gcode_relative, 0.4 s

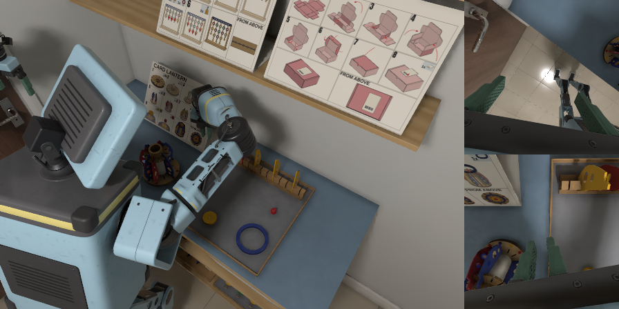R 577 -197 199, 1 1 -100, -14 -99 -1, 18. L 377 414 463, 0 1 -100, 0 -100 -1, 110. Base. Camera -287 -538 1157, 63 17 -76, 26 -97 0

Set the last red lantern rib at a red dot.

T1 G91 G1 X22.5 Y-92.8 Z-2.8 A0.3 B0.0 C-7.9 S17.6
